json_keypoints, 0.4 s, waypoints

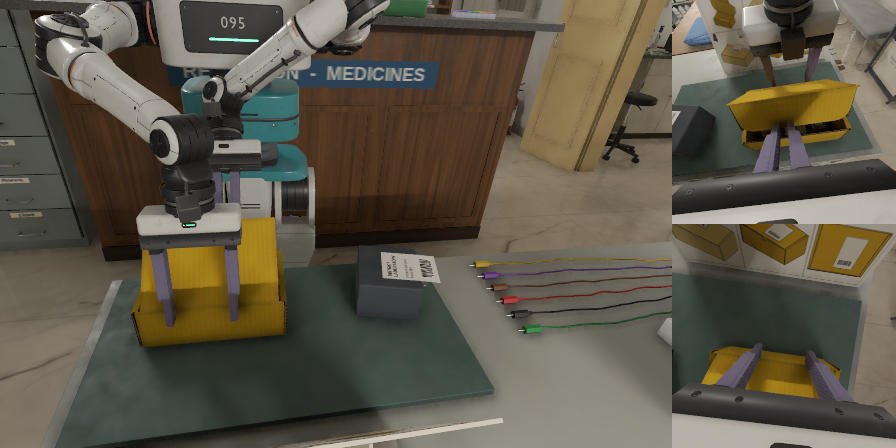R 620 -24 886, 19 1 -98, 6 -100 0, 80. L 462 -1 929, 67 4 -74, 6 -100 0, 14. Base. Camera 1079 102 1329, -84 12 -53, 11 99 5
{"right": {"points": [597.4, -24.9, 1004.2, 616.5, 26.3, 886.3, 622.7, -73.4, 886.3]}, "left": {"points": [381.8, -5.8, 1017.9, 462.9, -18.1, 928.7, 460.9, 15.8, 928.6]}, "base": [0.0, 0.0, 0.000]}

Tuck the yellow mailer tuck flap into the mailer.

{"right": {"points": [595.4, -24.3, 1002.1, 613.0, 26.6, 883.7, 620.0, -73.1, 884.1]}, "left": {"points": [372.9, -5.5, 1025.6, 454.2, -17.3, 936.5, 452.0, 16.6, 936.5]}}
